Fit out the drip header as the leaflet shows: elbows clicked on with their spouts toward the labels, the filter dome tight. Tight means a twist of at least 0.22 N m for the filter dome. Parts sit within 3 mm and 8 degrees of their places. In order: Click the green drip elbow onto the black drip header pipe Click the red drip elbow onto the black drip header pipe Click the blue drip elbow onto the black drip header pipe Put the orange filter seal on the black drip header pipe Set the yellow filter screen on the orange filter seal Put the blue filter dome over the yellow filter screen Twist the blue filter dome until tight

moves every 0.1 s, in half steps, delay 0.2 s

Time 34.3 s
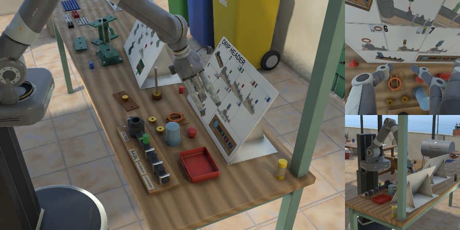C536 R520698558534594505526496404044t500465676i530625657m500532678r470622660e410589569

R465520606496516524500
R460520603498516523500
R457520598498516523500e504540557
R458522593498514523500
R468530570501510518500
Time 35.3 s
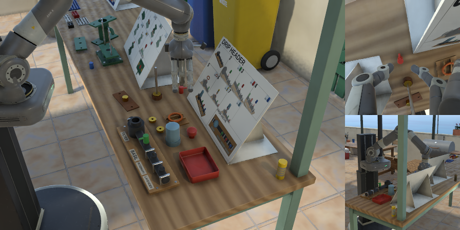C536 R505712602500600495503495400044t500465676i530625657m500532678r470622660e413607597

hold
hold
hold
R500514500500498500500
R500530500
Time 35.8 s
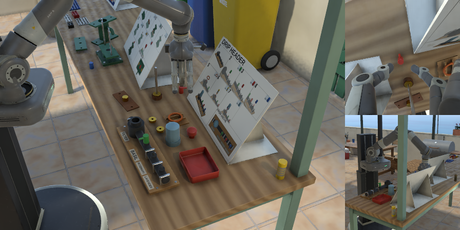C536 R505712603500600495503495400044t500465676i530625657m500532678r470622660e413607597

R500538502500498500500
R500536502
R500532500
R500528500
R500518500
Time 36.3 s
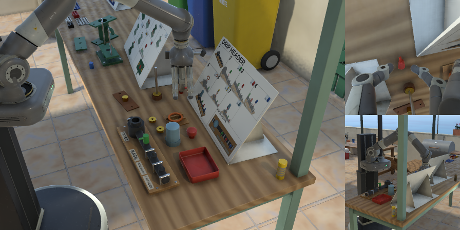C536 R505721603500600495504495400044t500465676i530625657m500532678r470622660e415610598

hold
hold
Rt500505499m500496500r500503497
Rt500513499m500489500
Rt500513500m500489501
Rt500512500m500489500
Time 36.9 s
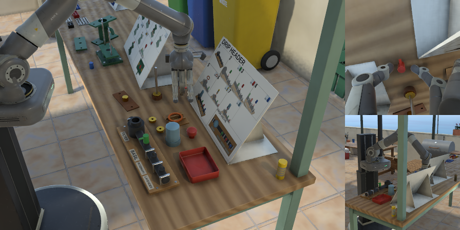C536 R505724603500600495504495400043t500466676i530625657m500532678r470622660e416612599

Rt500501500m500497499
Rt500509497i500496503m500486495r500501499
Rt500503500i500499500m500497500r500504496
Rt500509497i500497503m500488496r500502498
Rt500516494i500494505m500477490r500499501
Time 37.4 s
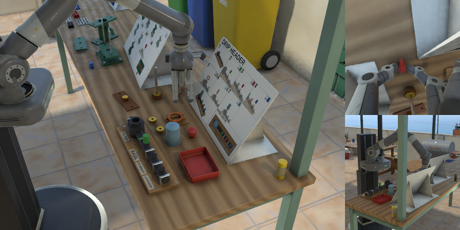C536 R505724603500600495504495400018t500478676i530624657m500519677r470621661e416612599

Rt500521491i500492506m500468484r500495504
Ri500492506r500493505
Ri500492506r500493505
Ri500492505r500493505
Ri500492505r500492505
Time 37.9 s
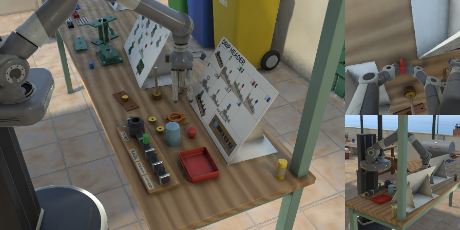C536 R505724603500600495504495400013t500481675i530615664m500517677r470615665e416612599

Ri500492505r500493505
R500496500i500492505m500470485
R500474500i500492505r500496502
R500448498500498500500i500492504r500502499
R499418494500494500500
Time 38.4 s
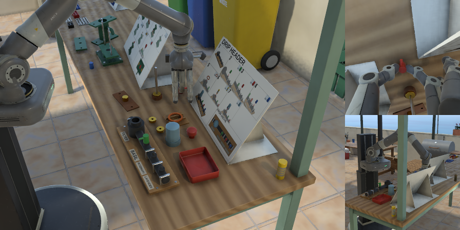C536 R505724603500600495504495400013t500481675i530604672m500517677r470606672e416612599

R497402486500488500500r500500499
R490418461500470500500i500497501r500501499
R486448436500450500500
R485476423500438500500
R482492422499436502500
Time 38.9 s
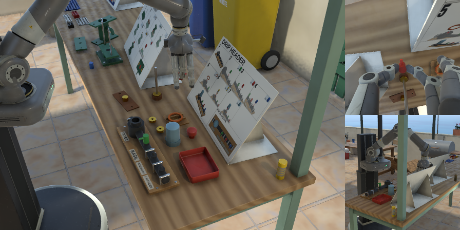C536 R504703599501600495517495402013t500481675i530596676m500517677r470602674e410601593

R481496424499436502500
R483496424500434502500
R482496420500434500500
R484498420500436500500
R483498424498436500500
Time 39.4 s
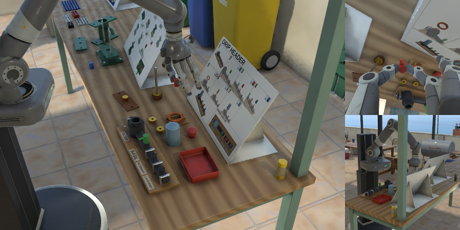C536 R499700578503600497571496429013t500481675i530594676m500517677r470603673e407590577

R482498422498436500500
R482496422500436500500
R482496422500436500500
R482498422500436502500
R484498421499436502500
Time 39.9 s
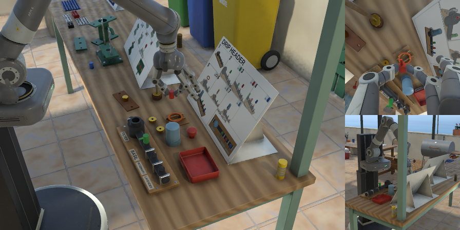C536 R494699556505600499599495484013t500481675i530594676m500517677r470603673e403584562

R484498421498434500500
R482498422500434500500
R482496422500436500500
R482498422500436500500
R482498422500436500500
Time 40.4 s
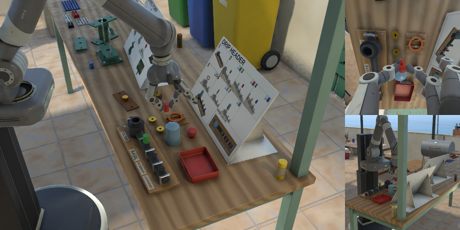C536 R489699535505600502589495546013t500481675i530594676m500517677r470603673e401581549

R482498422500436500500e502502467
R484498421500434500500
R485498423498434500500
R484498421498436500500
R482498422500436500500
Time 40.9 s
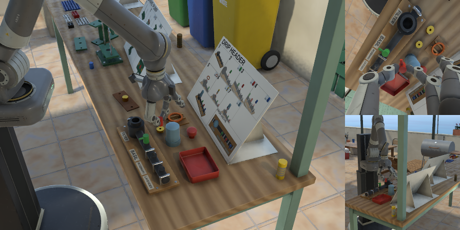C536 R484698513503600505545495589013t500481675i530594676m500517677r470603673e401581538

R484500428500438500500
R488506435500446500500
R492524461498466500500
R496538484498488500500
R498528499500498500500
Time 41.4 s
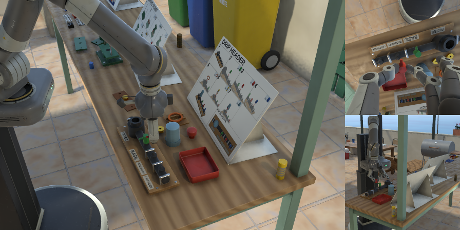C536 R480698493500600505487495599013t500481675i530594676m500517677r470603673e401584527

R500510500
hold
hold
hold
R500510500499496502500
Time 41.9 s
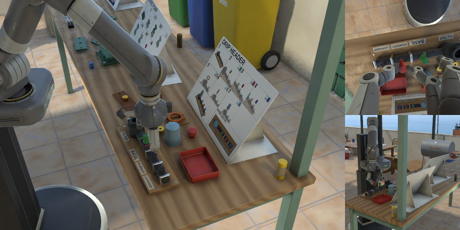C536 R479704491499600505482495598013t500481675i530594676m500517677r470603673e403585525

R502520500499492502500
R502524501499494502500
R500522500
R498520500
R500518500
